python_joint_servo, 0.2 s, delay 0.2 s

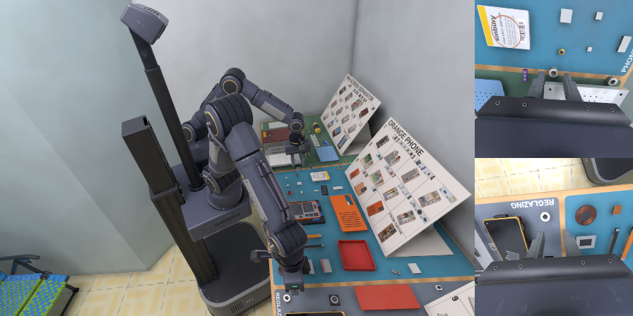R joints 72 13 -13 110 2 37 -59, 106 -570 62, 1 0 -100, 43 90 0, 34. L joints -51 63 -22 82 5 50 100, 447 -104 48, 0 0 -100, -90 43 0, 34. Torso joints 497. Base. Camera -53 -865 766, 22 79 -57, 90 -39 -19
right.servo_j([1.248, 0.219, -0.222, 1.927, 0.028, 0.652, -1.033])
right.gripper.move(0.034)
left.servo_j([-0.888, 1.102, -0.379, 1.425, 0.082, 0.874, 1.740])
left.gripper.move(0.034)
torso.move(0.497)
base.move(0.000, 0.000, 0.000)

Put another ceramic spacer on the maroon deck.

right.servo_j([1.326, 0.256, -0.226, 1.927, 0.083, 0.616, -1.152])
left.servo_j([-0.887, 1.101, -0.379, 1.426, 0.081, 0.874, 1.738])
